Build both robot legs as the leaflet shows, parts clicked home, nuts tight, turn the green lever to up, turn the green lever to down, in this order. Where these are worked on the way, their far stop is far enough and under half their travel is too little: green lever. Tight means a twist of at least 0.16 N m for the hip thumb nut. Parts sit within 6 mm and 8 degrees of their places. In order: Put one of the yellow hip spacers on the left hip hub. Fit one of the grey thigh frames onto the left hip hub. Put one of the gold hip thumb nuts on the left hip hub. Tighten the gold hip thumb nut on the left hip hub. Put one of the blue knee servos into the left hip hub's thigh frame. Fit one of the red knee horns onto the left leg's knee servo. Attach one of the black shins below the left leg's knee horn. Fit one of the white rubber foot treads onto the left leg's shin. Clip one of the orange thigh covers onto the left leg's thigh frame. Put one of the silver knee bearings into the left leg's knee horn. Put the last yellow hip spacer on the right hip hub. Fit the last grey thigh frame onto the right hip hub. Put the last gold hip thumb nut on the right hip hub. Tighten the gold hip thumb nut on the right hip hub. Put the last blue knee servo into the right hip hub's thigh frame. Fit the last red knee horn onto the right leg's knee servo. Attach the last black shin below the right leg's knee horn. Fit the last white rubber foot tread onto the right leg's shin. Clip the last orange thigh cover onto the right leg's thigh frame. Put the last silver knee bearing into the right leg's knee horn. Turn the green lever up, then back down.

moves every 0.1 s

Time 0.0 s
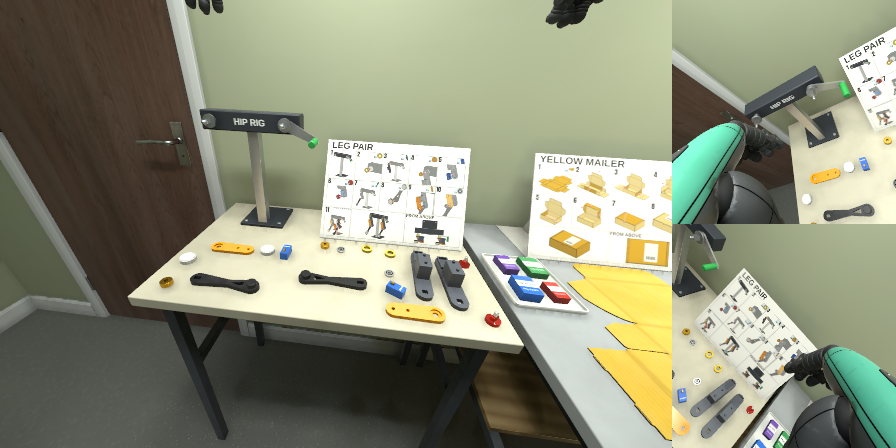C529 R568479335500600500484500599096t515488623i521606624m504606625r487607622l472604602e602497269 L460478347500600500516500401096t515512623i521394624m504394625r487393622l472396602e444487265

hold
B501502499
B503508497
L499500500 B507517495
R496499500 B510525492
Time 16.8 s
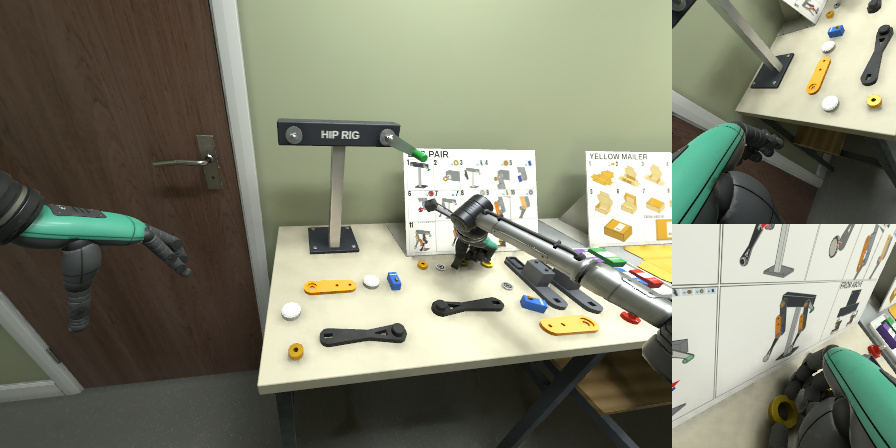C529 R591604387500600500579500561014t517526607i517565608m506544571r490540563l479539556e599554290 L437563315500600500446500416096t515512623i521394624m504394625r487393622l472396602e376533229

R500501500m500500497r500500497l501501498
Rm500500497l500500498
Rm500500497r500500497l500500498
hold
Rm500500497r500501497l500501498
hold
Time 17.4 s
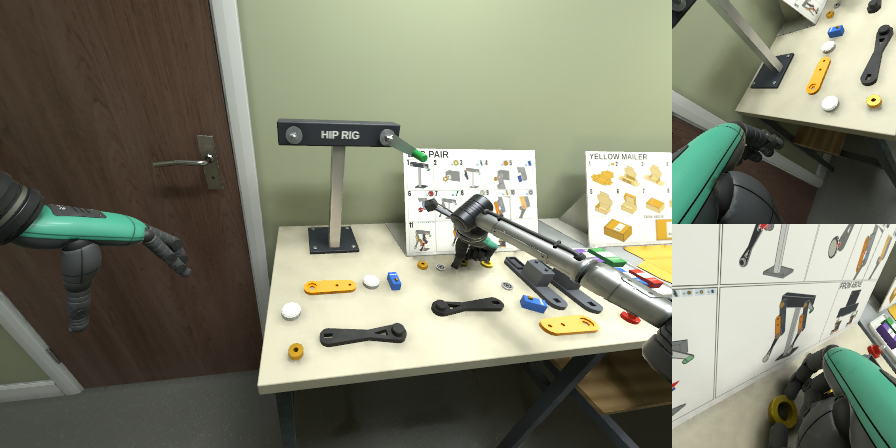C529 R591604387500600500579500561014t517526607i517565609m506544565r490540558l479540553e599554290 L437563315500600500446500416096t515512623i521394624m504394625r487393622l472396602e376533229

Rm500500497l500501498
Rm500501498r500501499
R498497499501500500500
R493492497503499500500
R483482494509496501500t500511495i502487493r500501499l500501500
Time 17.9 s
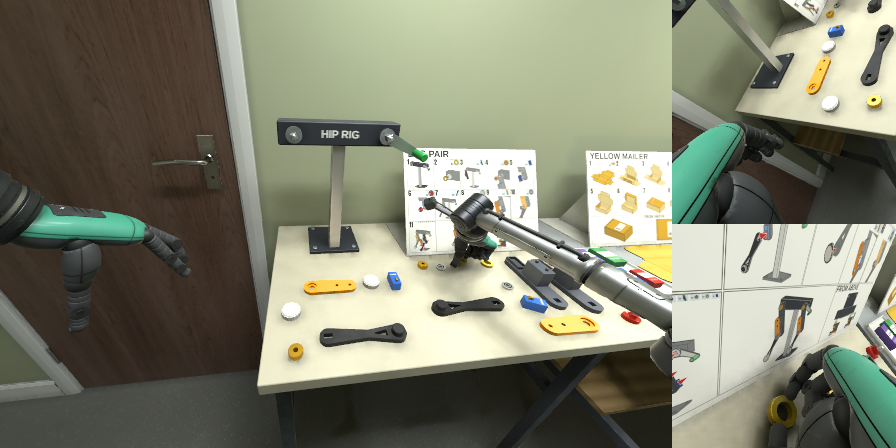C529 R588602386500600504578498562014t518526607i517565609m506545563r490541557l478541551e600553289 L437563315500600500446500416096t515512623i521394624m504394625r487393622l472396602e375533229

R469472490516493501500
R459465487520491501500
R453463486521490501500
R451463486520491501500e509496492
R450464486520492500500e503496498
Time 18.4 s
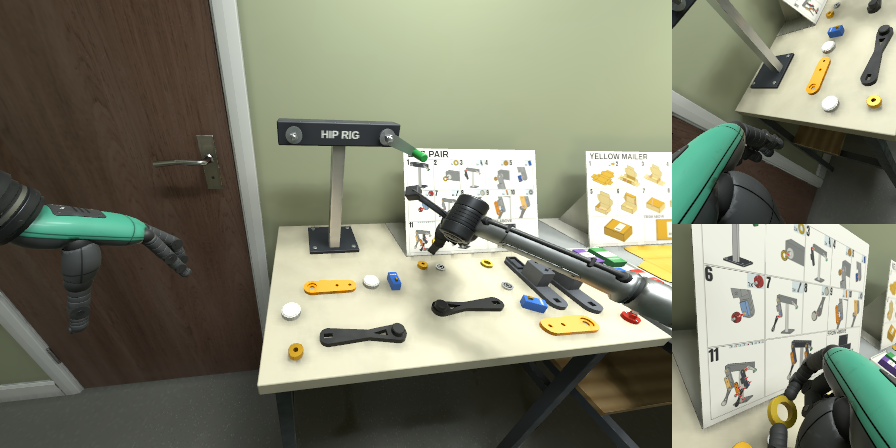C529 R565582381495592540568473569014t518526607i517565609m506545563r490542556l478542551e609552282 L437563315500600500446500416096t515512623i521394624m504394625r487393622l472396602e375533229

R449465487520492499500e497499503
R449465487519492498500e493501507
R449465488519493498500e488502511
R449466488519493498500e483501515
R448466489519494497500
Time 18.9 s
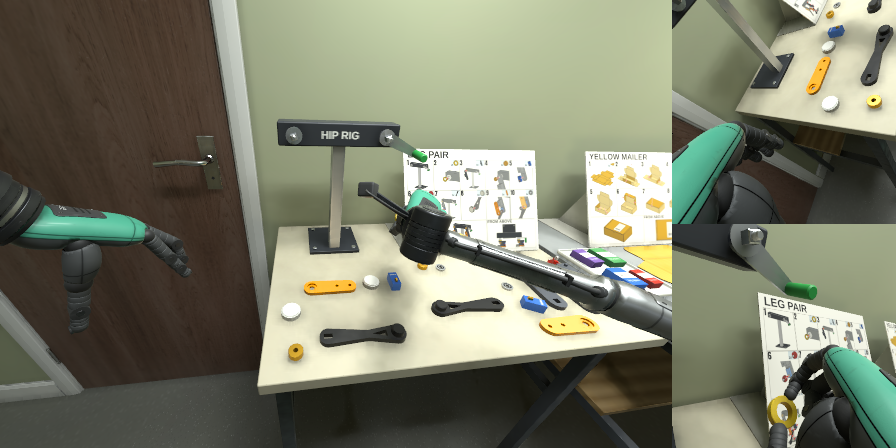C529 R537563375491572569557447563014t518526607i517565609m506545563r490542556l478542551e604552286 L437563315500600500446500416096t515512623i521394624m504394625r487393622l472396602e375533229

R448466489520494496500
R448466490520494496500
R449467491520495496500e469499520
R449468492520496495500e465495520
R448467493521496495500e463495518
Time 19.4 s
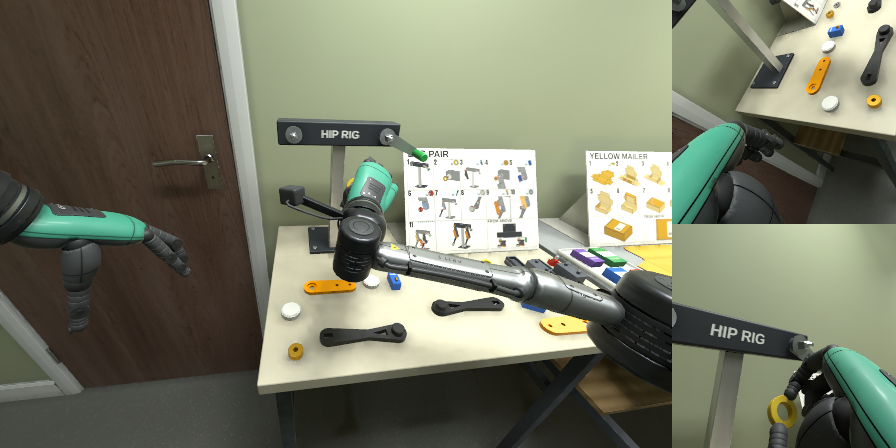C529 R509543371489542590546422542014t518526607i517565609m506545563r490542556l478542551e588552297 L437563315500600500446500416096t515512623i521394624m504394625r487393622l472396602e375533229

R448467495522496494500e460494516
R448469497523497494500e459493514
R452472501523498494500e460492512
R459476505521498494500e464492508
R470483508516499495500
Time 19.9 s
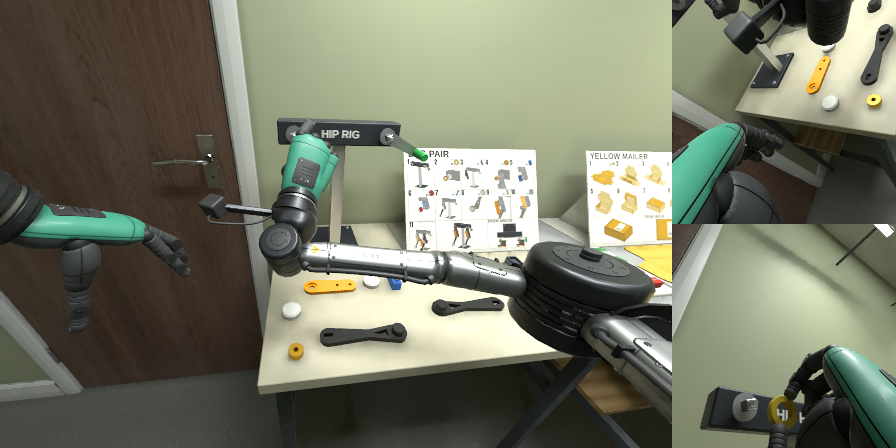C529 R484527372487505599535407509014t518526607i517565609m506545563r490542556l478542551e567548304 L437563315500600500446500416096t515512623i521394624m504394625r487393622l472396602e376533229

R484490509509499497500
R494497508
R499498504
R500499501
hold
hold
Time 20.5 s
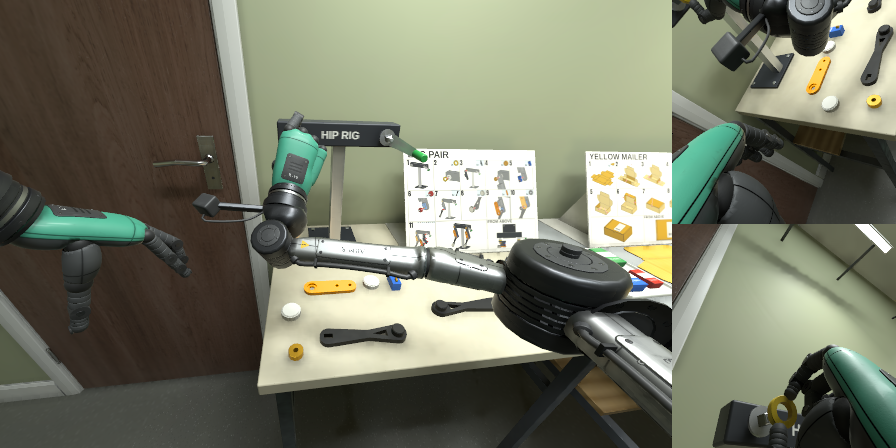C529 R481525375487501599534406505014t518526607i517565609m506545563r490542556l478542551e562547305 L437563315500600500446500416096t515512623i521394624m504394625r487393622l472396602e376533229

R503499509
R505498517
R503498516501500500500
R500499511
R499499505500500500500
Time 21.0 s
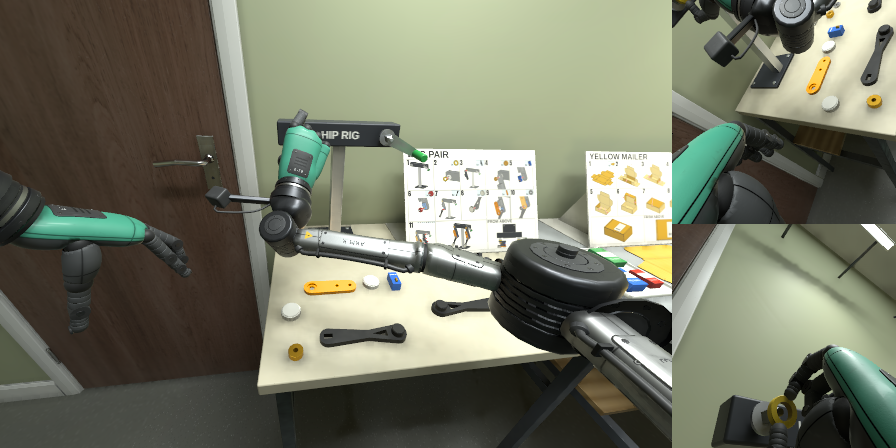C529 R481525382487500599534406504014t518526607i517565609m506545563r490542556l478542551e561548305 L437563315500600500446500416096t515512623i521394624m504394625r487393622l472396602e376533229

hold
hold
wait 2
R500500500
R500500501
R500500502499500500500
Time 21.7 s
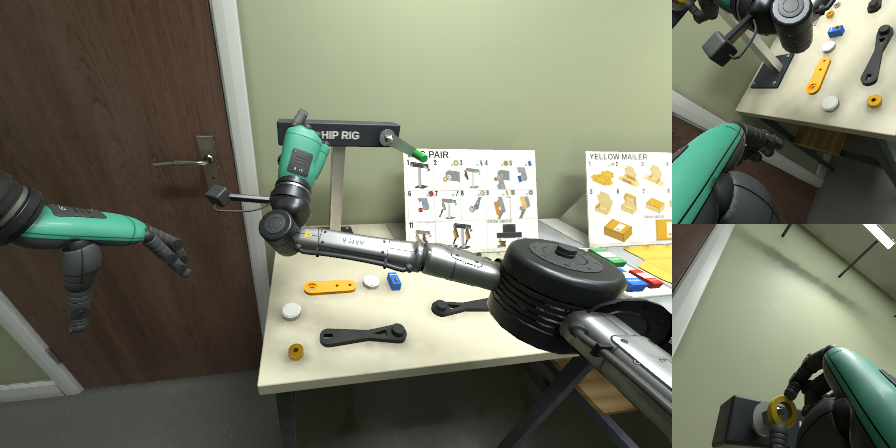C529 R481525382487500599534406504014t518526607i517565609m506545563r490542556l478542551e560548305 L437563315500600500446500416096t515512623i521394624m504394625r487393622l472396602e376533229

R500499502
R499499502t499511495i503488494r499501499
R499500502
R500500503
R500500504e497496501
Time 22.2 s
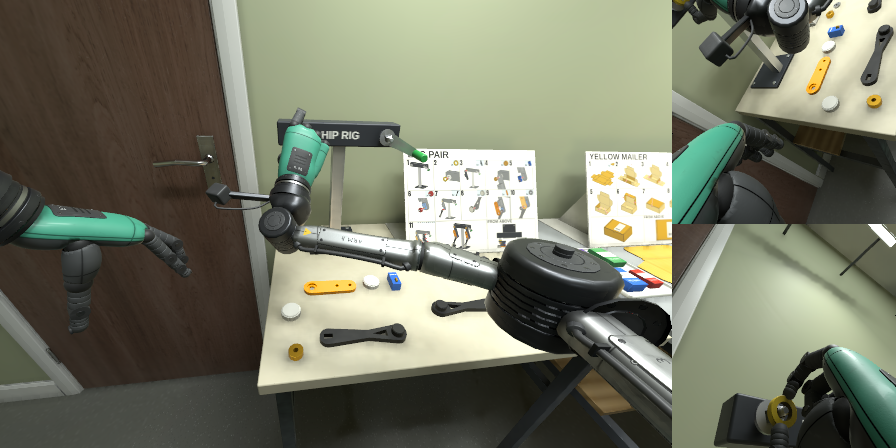C529 R481525383487501599534406505014t516526607i519565609m506545563r490543556l478542551e560548305 L437563315500600500446500416096t515512623i521394624m504394625r487393622l472396602e376533229

R500499505
R500499505
R499500504
R499500504
R499499504
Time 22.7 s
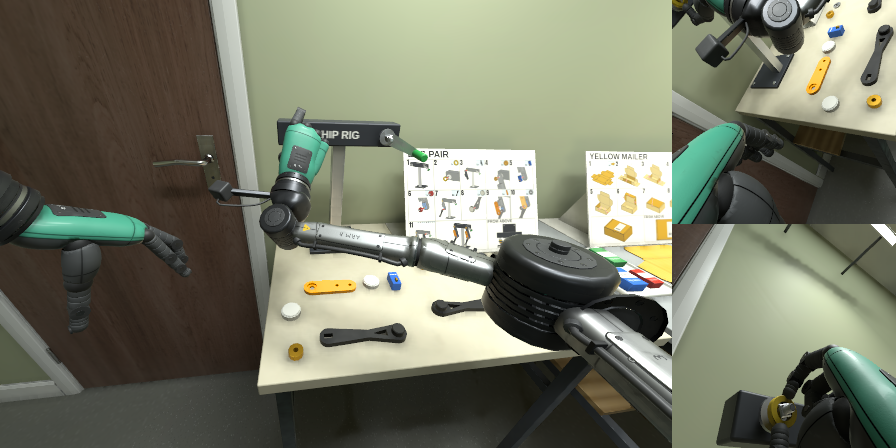C529 R481525386487501599534406505014t516526607i519565609m506545563r490543556l478542551e558546305 L437563315500600500446500416096t515512623i521394624m504394625r487393622l472396602e376533229

R500499504
R500500505
R500500505
R500500504
R500500500
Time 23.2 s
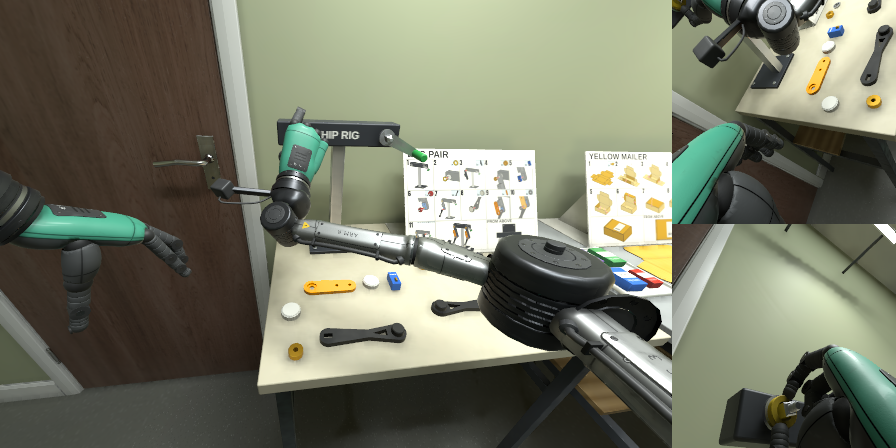C529 R480525388487501599534406505014t516526607i519565609m506545563r490543556l478542551e557547305 L437563315500600500446500416096t515512623i521394624m504394625r487393622l472396602e375533229

hold
hold
R501499500
hold
Rt502511495i501488494
Rt501507497i500492497
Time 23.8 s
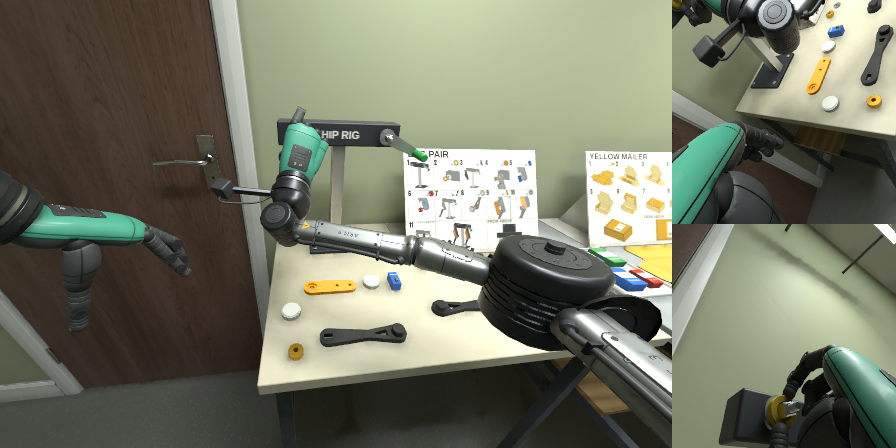C529 R481525388487501599534406505014t517526607i519565609m506545563r490543556l478542551e557547305 L437563315500600500446500416096t515512623i521394624m504394625r487393622l472396602e376533229

Rt500502499i500498499
R500499499t499499500i500501500
Rt499498500i501501500
Rt499497500i500502500
Rt499497500i500502500
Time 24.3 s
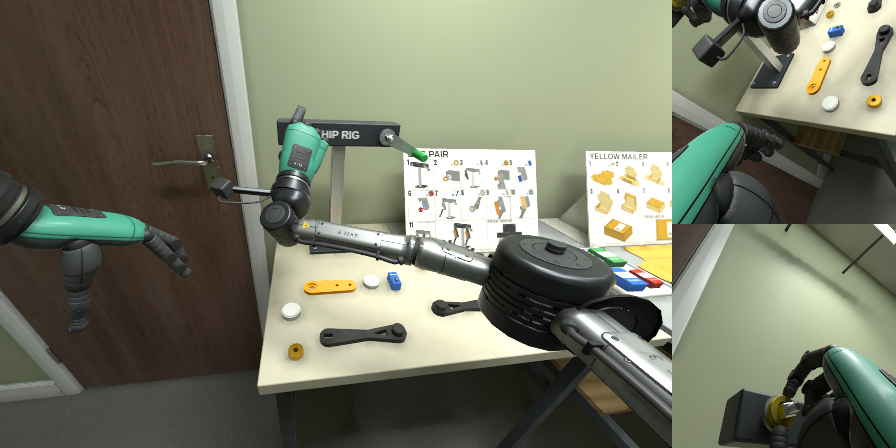C529 R481524388487501599534406505018t516524607i519568609m506545563r490543556l478542551e557547305 L437563315500600500446500416096t515512623i521394624m504394625r487393622l472396602e376533229

Rt499494500i499508499m500499503r500499502l500499501
Rt500494500i498508499m500500506r501497503l501498505
Rt501496499m500500506r500498506l500499503
Rm500500506r500499504l501499505
Rm500499505l501499504
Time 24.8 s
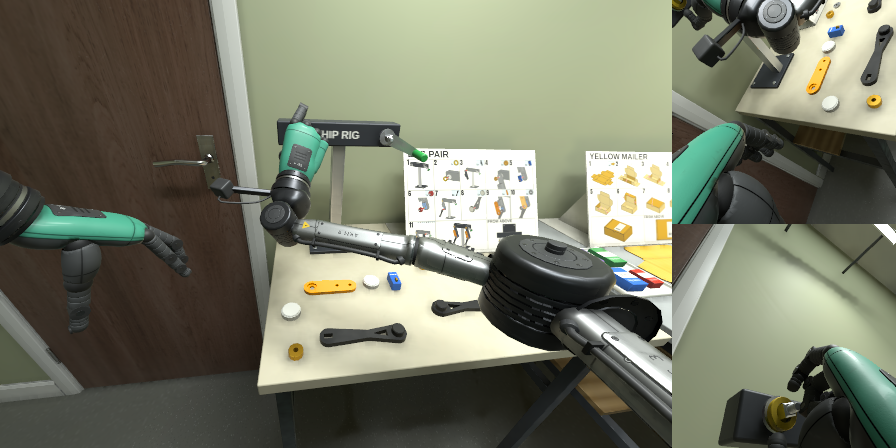C529 R481524388487501599534406505027t516518606i517576608m506544571r490540561l478540556e557547305 L437563315500600500446500416096t515512623i521394624m504394625r487393622l472396602e376533229

R501500499m500499504r500500502
R501500497r500500502l500500502
R501500495r500500502
R501499489m500500501r500500502l500500501
R503499478r500500502
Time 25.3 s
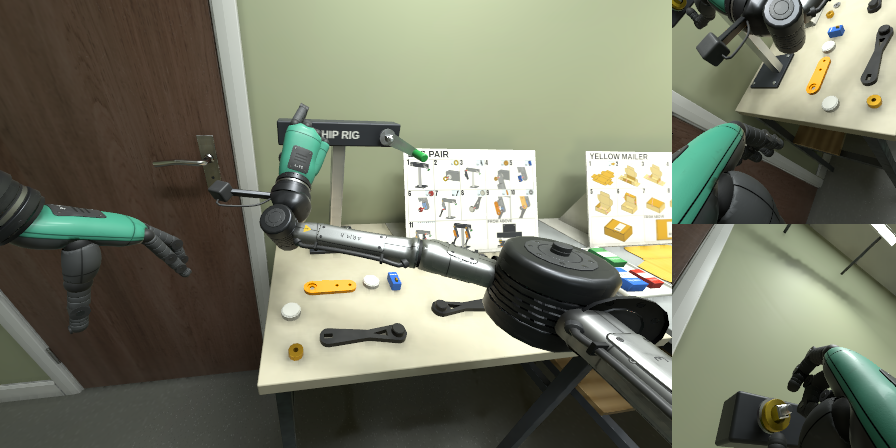C529 R481524384487501599534406505027t516518606i517576608m506543574r490540564l478539559e559547305 L437563315500600500446500416096t515512623i521394624m504394625r487393622l472396602e376533229

R504499467r500500502
R505500461e515500499
R505500463e512498499
R503500476
R501499488
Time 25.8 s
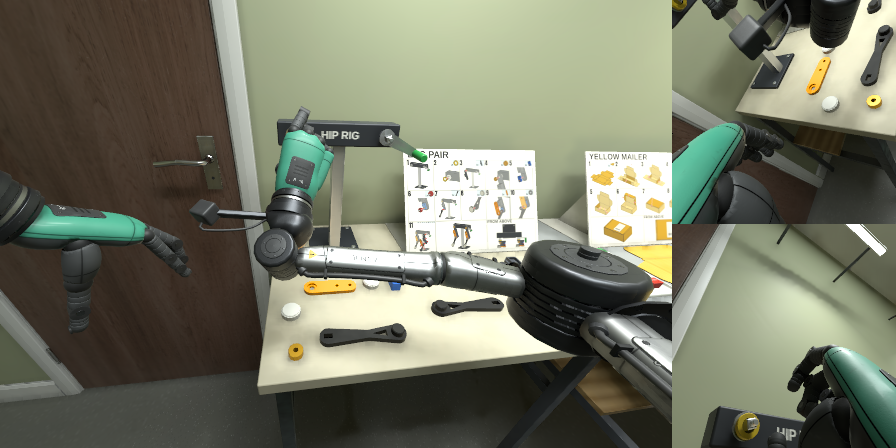C529 R483525368487501599534406506027t516518606i517576608m506543574r490540566l478539559e566548305 L437563315500600500446500416096t515512623i521394624m504394625r487393622l472396602e375533229

hold
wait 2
Rt500500502i499501503m500500502
Rt502495510i500509512m499502516
Rt501485516i502520516m499516536
Rt498475514i504525511m500547545
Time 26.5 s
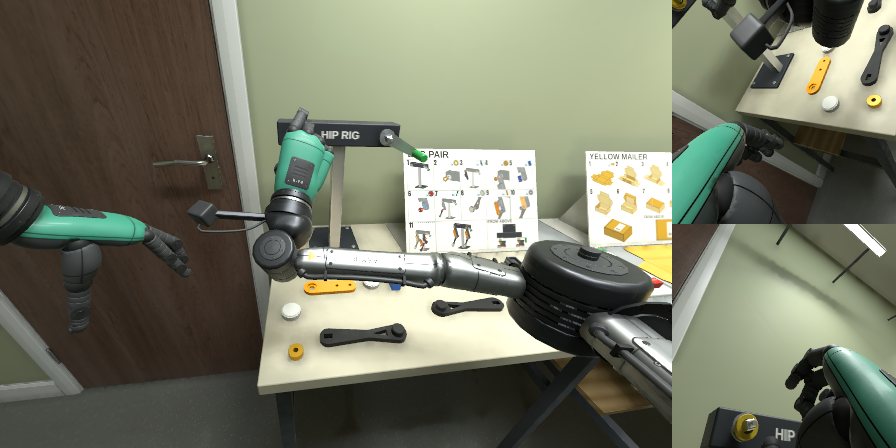C529 R483524367487501599534406505040t518512617i516587621m505546593r490540566l478539559e566548304 L437563315500600500446500416096t515512623i521394624m504394625r487393622l472396602e376533229

Rt498477507i506518504m501558532
Rt500486501i503506501m501539514
Rt499494499i504502500m501522501
hold
hold
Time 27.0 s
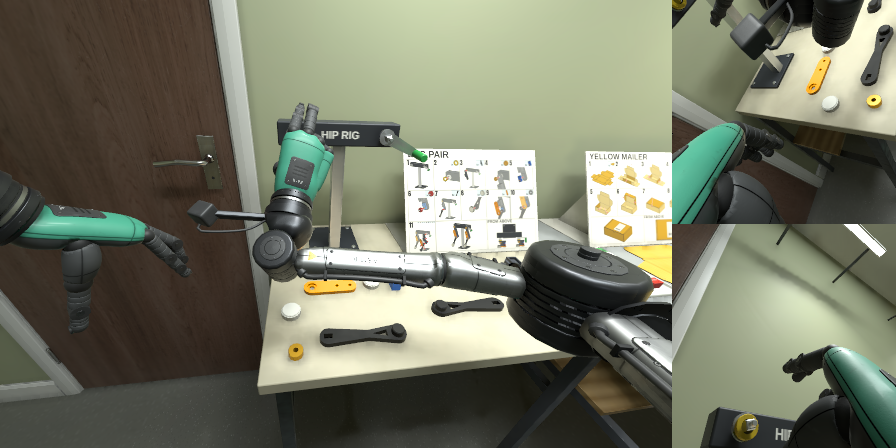C529 R483524367487501599534406505096t515488623i523605625m506604625r490540566l478539559e566548304 L437563315500600500446500416096t515512623i521394624m504394625r487393622l472396602e376533229

Rm500502500
R501500499t500501500i500499500m500498500
R503501495t500506501i500493501m500492500
R507504490499501500500t500511501i500488501m500488500
R519507487491500497500t500513501i500488500m500488500
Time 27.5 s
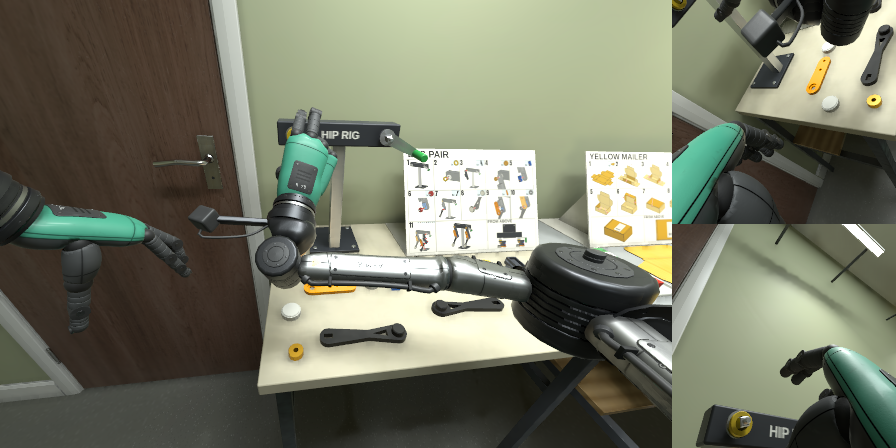C529 R486526364487504599533406508085t515496624i524595626m506596625r490540566l478539559e568548304 L437563315500600500446500416096t515512623i521394624m504394625r487393622l472396602e376533229

R534510488481500494500t500506501i500498500m500499500e541495491
R547512492475499492500t500501500i499500500m500499500e552491485
R554514496473499492500t500501500i500499500m500499500e557491479
R556516500473498492500t500510500i500493500m500493500r500500499l501500499e557491472
R557515503474498492500t499500500i501500500m500499500l501500500e553490467
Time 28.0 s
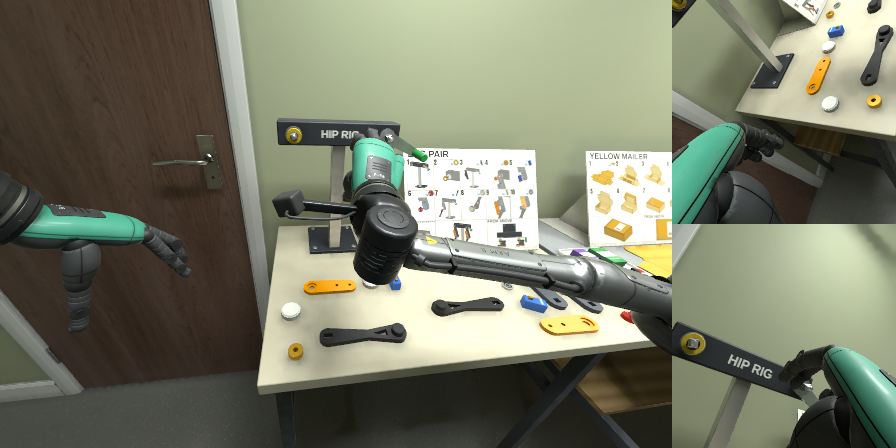C529 R513535361489550586519416551070t515505625i524590625m506591625r490540565l479539559e595545294 L437563315500600500446500416096t515512623i521394624m504394625r487393622l472396602e375533229

R557515505475498493500t500501500i500499500m500499500r500500501e548489464
R557517507475497494500t500498500r500500501e542490462
R557516509476497494500m500499500e536491462
R557516509477497494500
R557517509478497495500
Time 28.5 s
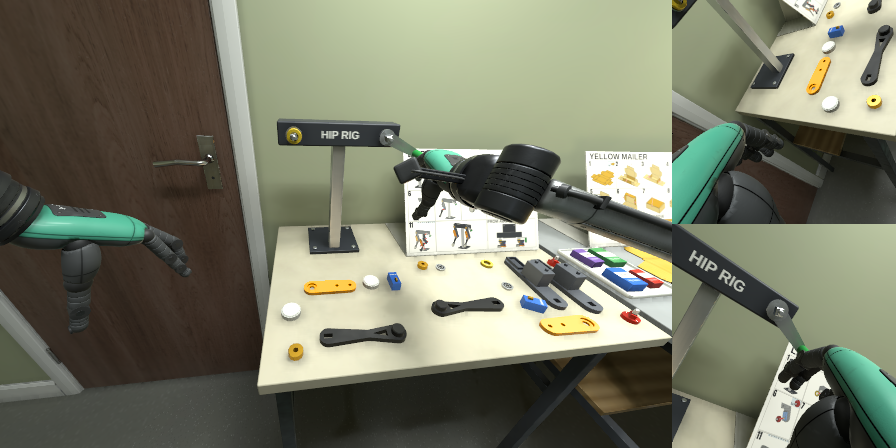C529 R544546364493583555506445583072t515504625i524590625m506591625r490540566l479539559e616540275 L437563315500600500446500416096t515512623i521394624m504394625r487393622l472396602e375533229

R556518510479497496500
R556518510479497496500
R557518510480497496500
R557519510481497496500
R556520510482497497500
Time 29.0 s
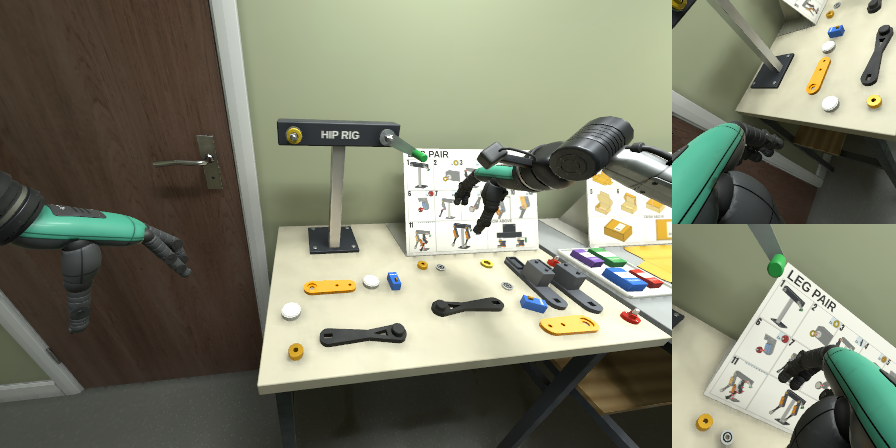C529 R575557369497598521498479598072t515504625i524590625m506591625r490540566l479539559e621539266 L437563315500600500446500416096t515512623i521394624m504394625r487393622l472396602e375533229

R556520510484497497500
R556521510485497497500e497498506
R556522508489498498500e498498504
R556521506494499498500
R556523504
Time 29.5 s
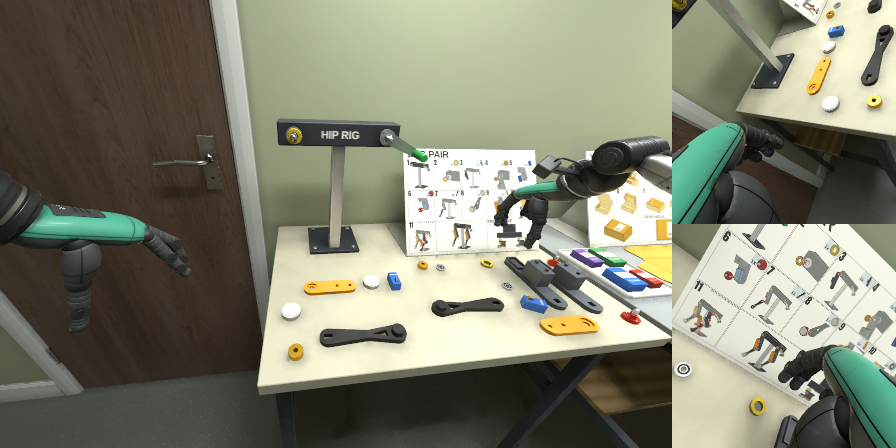C529 R606569372499600500493500600072t515504625i524590625m506591625r490540566l479539559e621539267 L437563315500600500446500416096t515512623i521394624m504394625r487393622l472396602e375533229

R555524503
R549523500
R540522497
R527518494
R514512493
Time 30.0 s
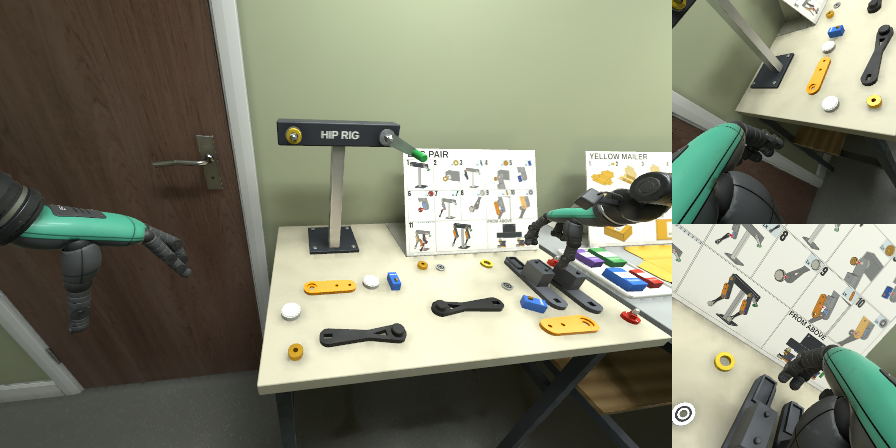C529 R626580371500600500493500600072t515504625i524590625m506591625r490540566l479539559e622542264 L437563315500600500446500416096t515512623i521394624m504394625r487393622l472396602e375533229

R506506495
hold
hold
R498511499
R497522499
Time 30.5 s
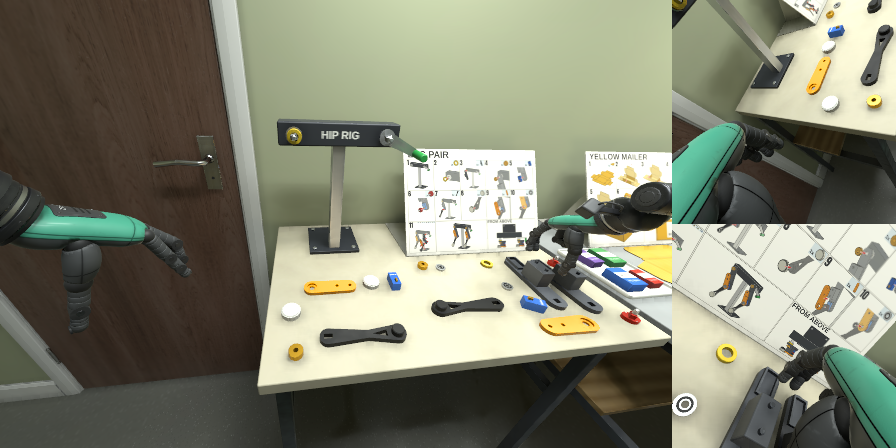C529 R627585370500600500493500600072t515504625i524590625m506591625r490540566l479539559e623542263 L437563315500600500446500416096t515512623i521394624m504394625r487393622l472396602e376533229

R498527499
R500525500
R500515500
hold
hold
hold
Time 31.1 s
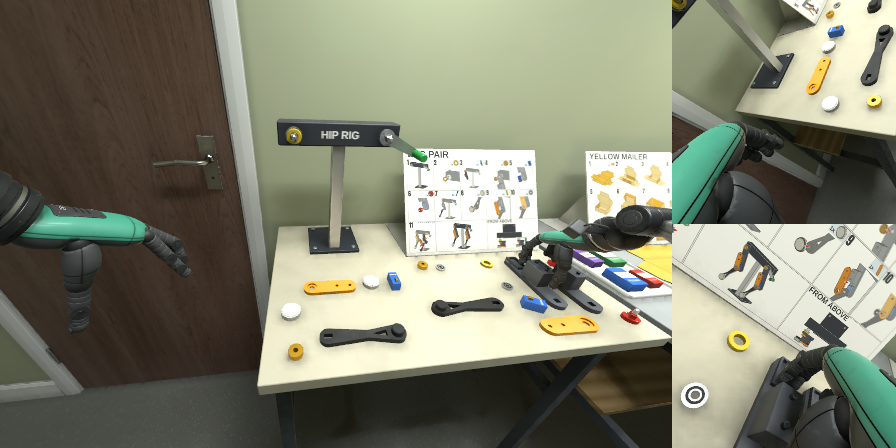C529 R627593370500600500494500600072t515504625i524590625m506591625r490540566l479539559e623544262 L437563315500600500446500416096t515512623i521394624m504394625r487393622l472396602e376533229

hold
R501500500t500501500i500497500m500497500
Rt500503500i500495500m500495500
Ri500495500m500495500
Rt500503500i500495500m500495500
Rt500503500i500495500m500495500
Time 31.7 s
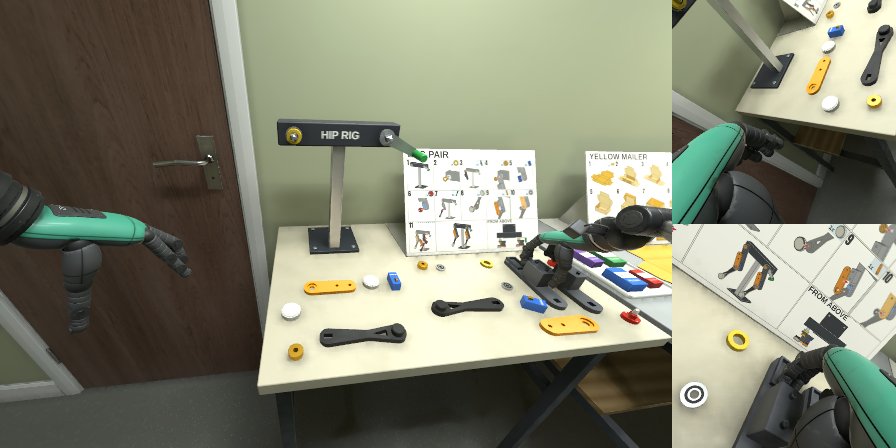C529 R627593370500600500494500600064t515506625i524584625m506585625r490540566l479539559e623544262 L437563315500600500446500416096t515512623i521394624m504394625r487393622l472396602e375533229

Rt500503500i500495500m500495500
Rt500503500i500495500m500495500
Rt500503500i500495500m500495500
Rt500504500i500495500m500495500
Ri500495500m500495500
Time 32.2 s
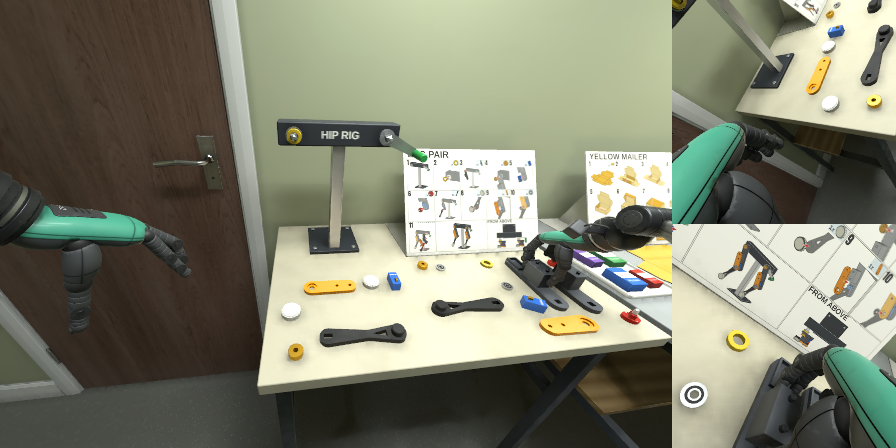C529 R627593370500600500494500600051t515511625i524577625m506577625r490540566l479539559e623544262 L437563315500600500446500416096t515512623i521394624m504394625r487393622l472396602e375533229

Rt500504500i500495500m500495500
Rt500508499m500497499
Rt502526496i499489498m500490497r500500497l500500498
Rt503542488i498481495m499482493
Rt504545485i498478493m499479492r500500497l501500497
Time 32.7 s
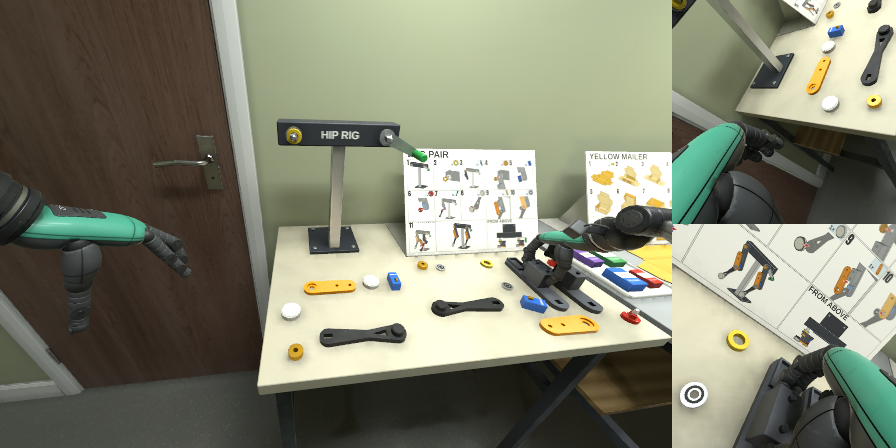C529 R627593370500600500494500600046t515514624i524575626m506575625r490540564l479539558e623544262 L437563315500600500446500416096t515512623i521394624m504394625r487393622l472396602e375533229

Rt504546484i497475493m499476492r500500497
Rr500500497l501500498
Rr500500497l500500498
R501499500m499476491r500500497l500500498
R501498499
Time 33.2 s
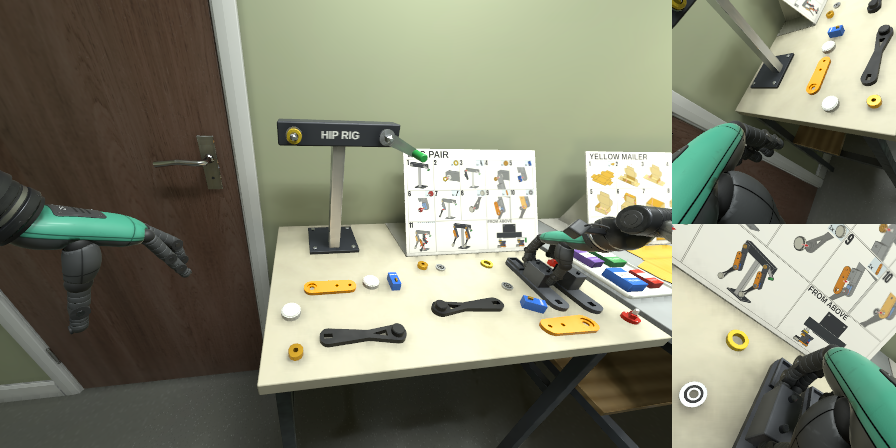C529 R627593370500600500494500600046t515514625i523575626m506575625r490540559l479539554e623544262 L437563315500600500446500416096t515512623i521394624m504394625r487393622l472396602e375533229

Rr500501497l500501498
hold
hold
R496495504500499500500r499501499l500501499
R491489507502495500500
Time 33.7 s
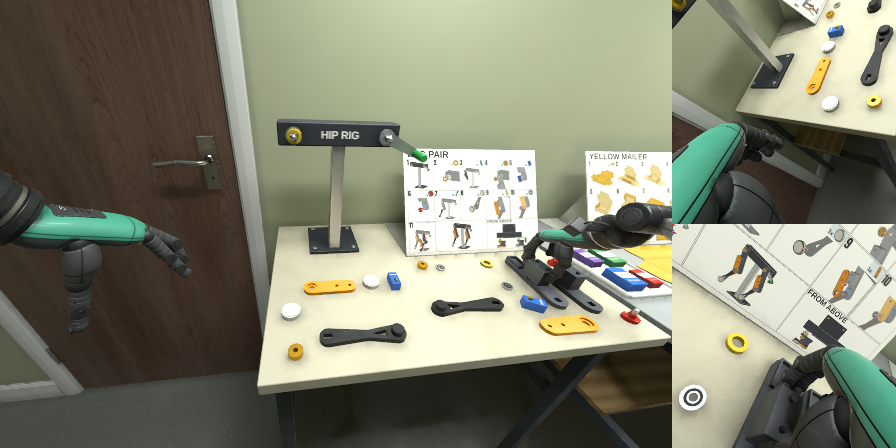C529 R626592371500600501492499600046t515514625i523575626m505575625r490541557l478541552e623544263 L437563315500600500446500416096t515512623i521394624m504394625r487393622l472396602e375533229

R482484506507484499500
R472480504512473499500r500502499l500501499
R464479501515468498500
R458480499516465496500
R453480498516465494500
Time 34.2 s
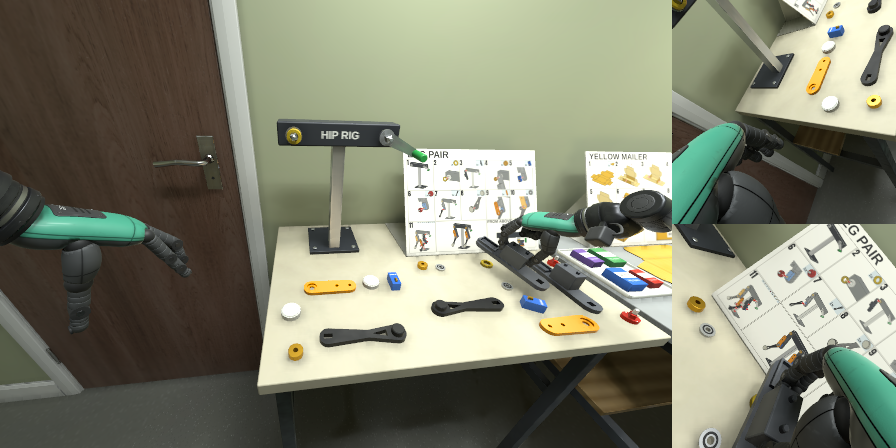C529 R608582373498597524442479579046t515514625i523575626m505575625r490543556l478542551e624544261 L437563315500600500446500416096t515512623i521394624m504394625r487393622l472396602e375533229

R450481496517465492500
R448482494517465490500e500496500
R447482493517466488500e498497505
R445481493518467486500
R444484493518468484500
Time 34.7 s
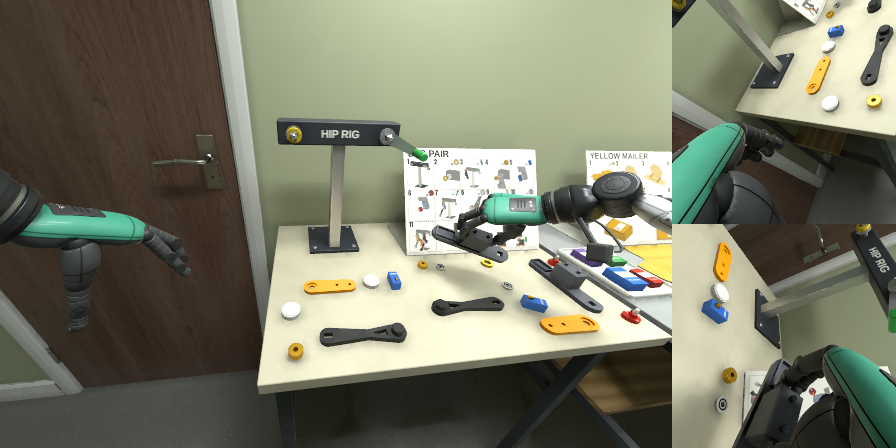C529 R579571371494585553404481520046t515514625i523575626m505575625r490543556l478542551e623543262 L437563315500600500446500416096t515512623i521394624m504394625r487393622l472396602e375533229

R445483492518470482500
R444483492518471481500
R444483491518473479500
R444483491519474477500e488495520
R445484491519476475500
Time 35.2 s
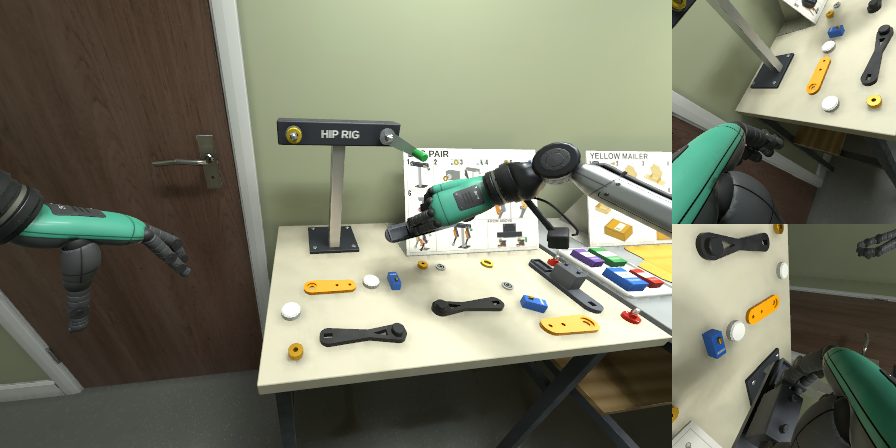C529 R549562368491565576408523469046t515514625i523575626m505575625r490543556l478542551e618543271 L437563315500600500446500416096t515512623i521394624m504394625r487393622l472396602e375533229

R445484491519478475500
R445485491519480473500
R446485491520481472500t503545484
R446486491520483471500e468483530
R447486490520486470500
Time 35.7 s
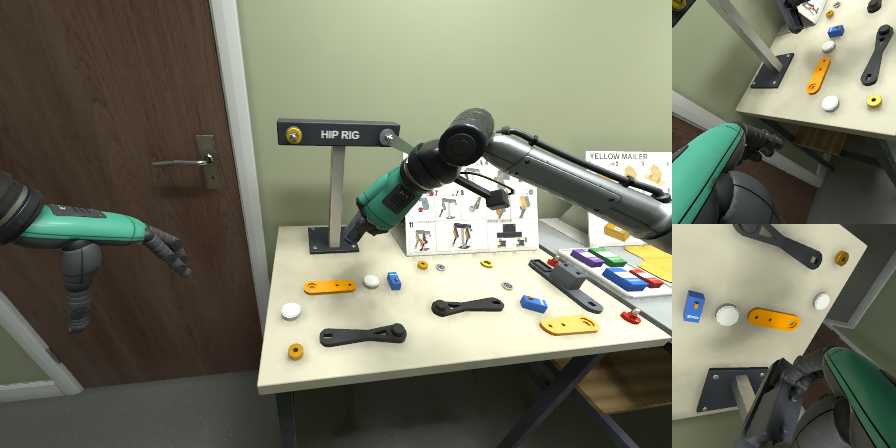C529 R520553364488539591450577461046t515514624i523575626m505575625r490543556l478542551e605538287 L437563315500600500446500416096t515512623i521394624m504394625r487393622l472396602e375533229

R449486491520488469500
R451487492520490468500
R454487493520492468500
R458488493520494468500
R466490494518496471500e452476510
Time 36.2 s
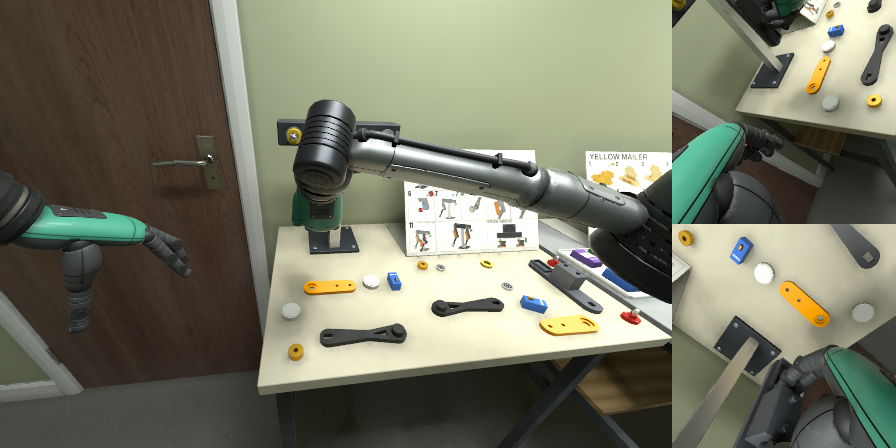C529 R495546360486510599510599492046t515514624i523575626m505575625r490543556l478542551e579526300 L437563315500600500446500416096t515512623i521394624m504394625r487393622l472396602e376533229

R475492496514498477500
R485493499509500485500
R491495500505500493500
R496497500502500498500
hold
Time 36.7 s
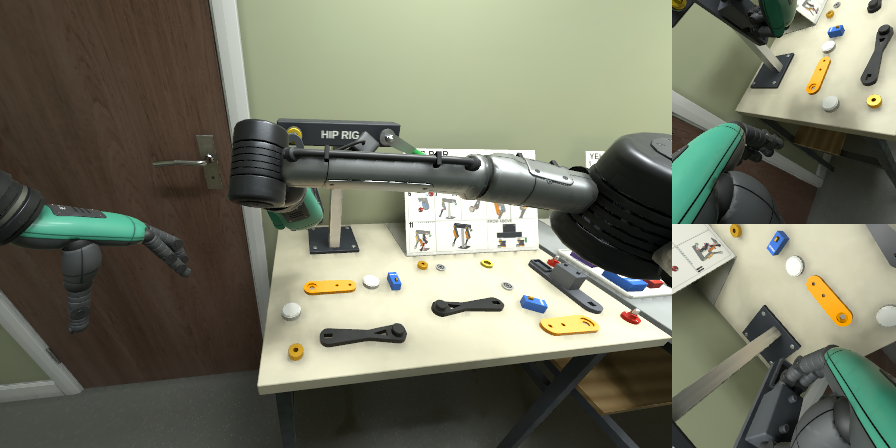C529 R488542360486500599529596504046t515514624i523575626m505575625r490543556l478542551e566520302 L437563315500600500446500416096t515512623i521394624m504394625r487393622l472396602e376533229

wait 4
R500500500
hold
R500500500
hold
hold
R500496513497499499500
R500493525496499498500t502545485i499475493
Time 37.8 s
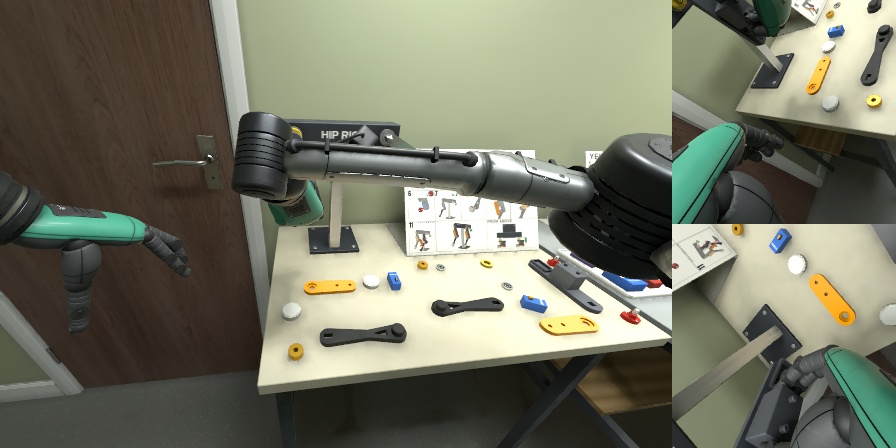C529 R488542364486503599530595501046t514514624i523575626m505575625r490543556l478542551e566520302 L437563315500600500446500416096t515512623i521394624m504394625r487393622l472396602e375533229

R500495522497499499500
R499499512
R500499505
Rt506546484
hold
hold
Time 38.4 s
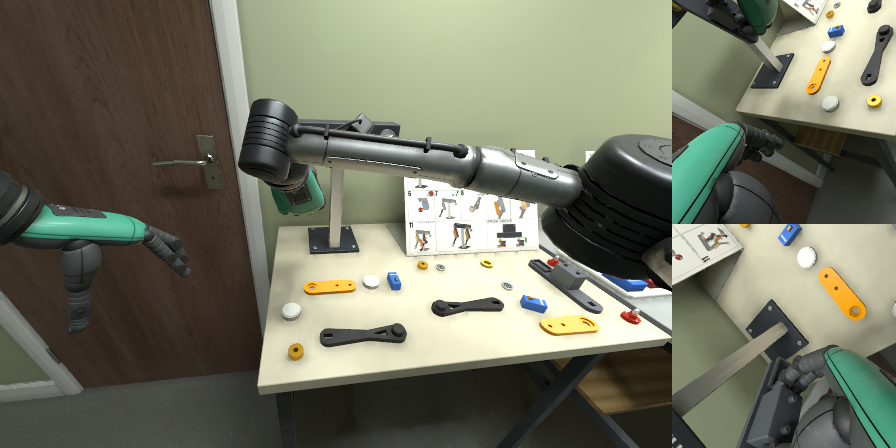C529 R488541369485505599530595500045t512514624i524574626m506575625r490543556l478542551e564521302 L437563315500600500446500416096t515512623i521394624m504394625r487393622l472396602e376533229

hold
R500500500502501500500
R500500500503502501500t507546485
R500500502
R500500503
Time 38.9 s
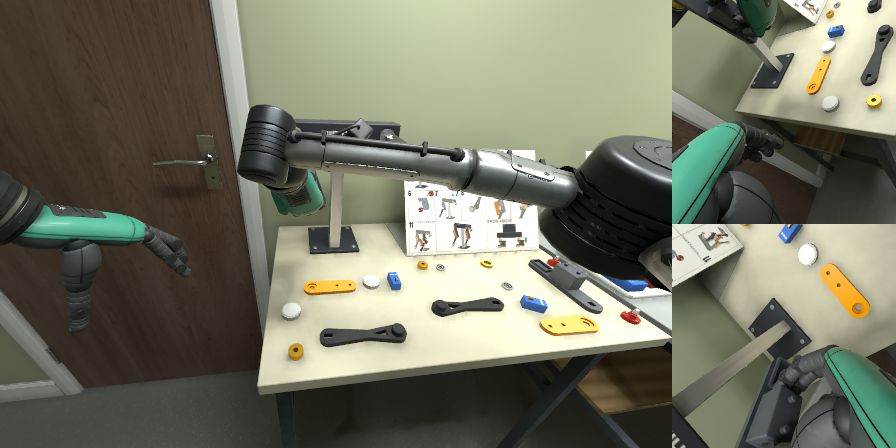C529 R488541370487502599529596502045t513514625i524574626m506575625r490543556l478542551e564521302 L437563315500600500446500416096t515512623i521394624m504394625r487393622l472396602e376533229

R500500504
R499499504t507546484
R499499504
R499499504
R500499504
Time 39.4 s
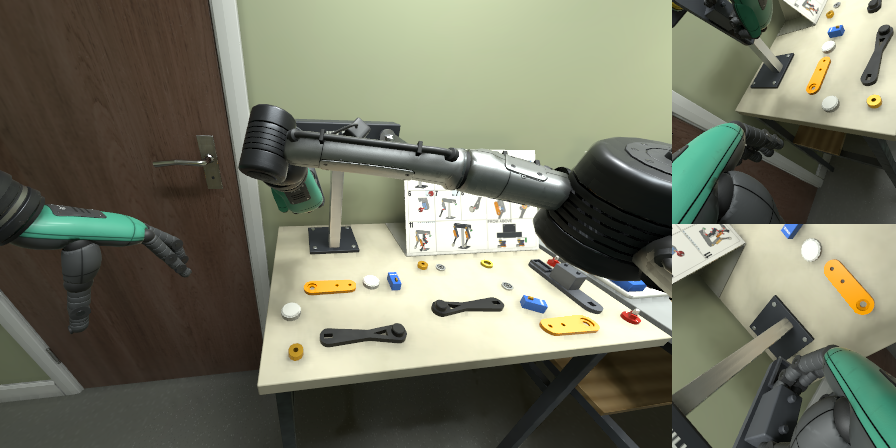C529 R488541373487502599529596502046t515514625i524574626m506574625r490543556l478542551e563521302 L437563315500600500446500416096t515512623i521394624m504394625r487393622l472396602e376533229

R500499503
R500499503
R500500504
R500500504
R499499505
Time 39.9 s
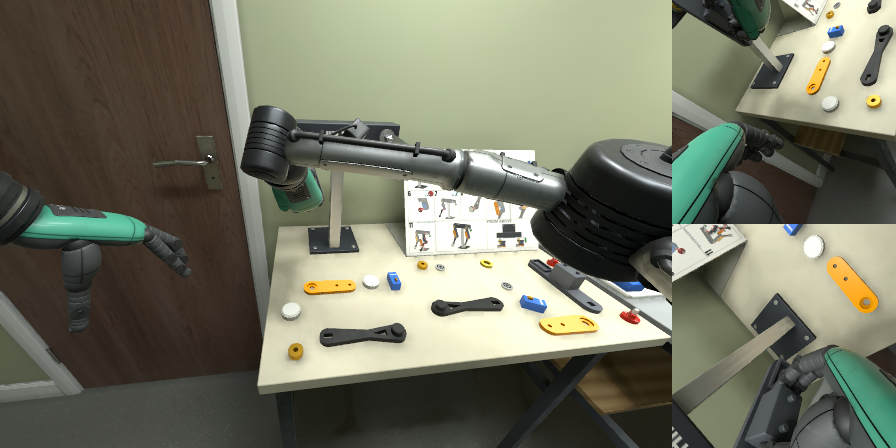C529 R487542374487502599529596502045t515514625i525574626m506575625r490543556l478542551e562522303 L437563315500600500446500416096t515512623i521394624m504394625r487393622l472396602e375533229

R499499506
R499499507
R500500500i496474492
hold
hold
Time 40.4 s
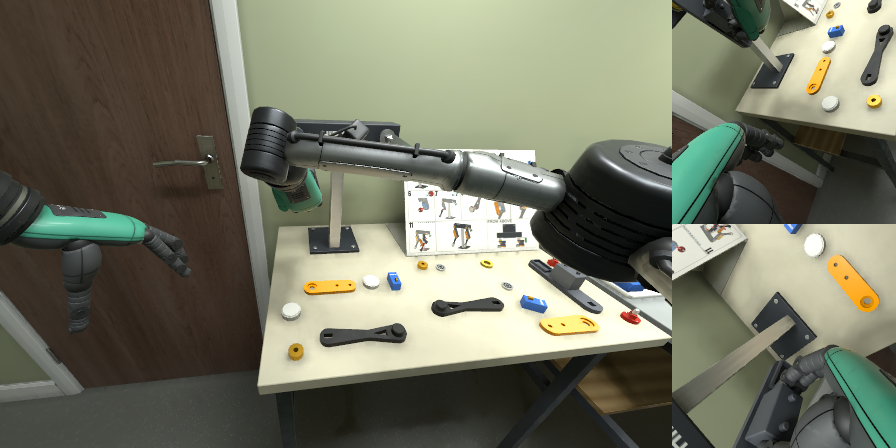C529 R487542374486501599529596503045t516515624i522575626m505575626r490543556l478542551e562522303 L437563315500600500446500416096t515512623i521394624m504394625r487393622l472396602e376533229

hold
R501499501
hold
R501499502498501500500
R500499503496501500500t504544485m500475490
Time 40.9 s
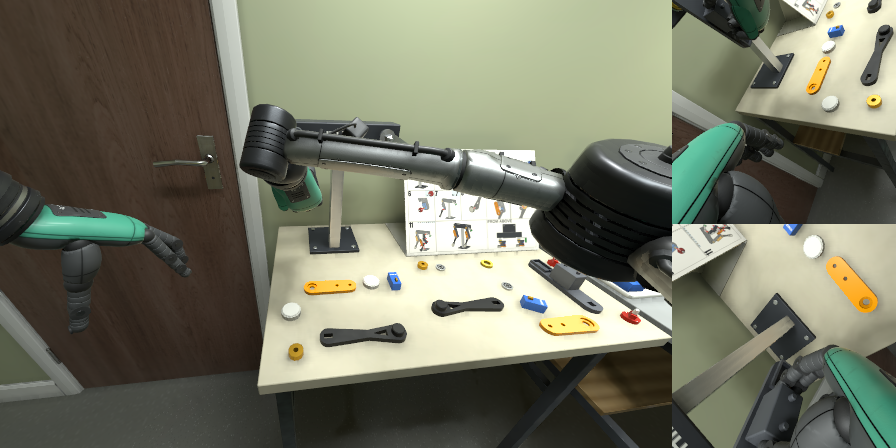C529 R487542374487503599529596501045t516515624i522575626m505575626r490543556l478542551e562522303 L437563315500600500446500416096t515512623i521394624m504394625r487393622l472396602e376533229

R500499505495502499500
R500499506494502499500
R500499507494502499500
R500500507
hold
